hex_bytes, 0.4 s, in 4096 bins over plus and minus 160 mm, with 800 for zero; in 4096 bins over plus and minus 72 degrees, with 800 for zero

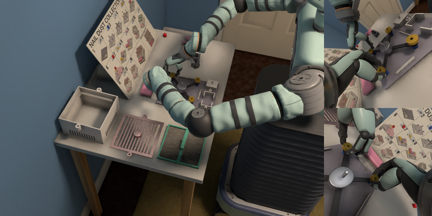R 53 1119 1072, 1 100 -1, -99 1 14, 17, tips 13 24 104, 20 53 106, 5 54 105. L 23 1120 966, -1 100 -1, -29 -2 -96, 16, tips 15 -25 104, 20 -53 106, 5 -54 105. Base. Camera 1166, 1 78 62, 100 -1 0

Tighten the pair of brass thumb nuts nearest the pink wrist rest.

8038017FB8007FD833C2C7EC73183681C8A28317FA86D8207FB7F980280D7FE832C6B8088DA83E81976C8297FF78C826800800800
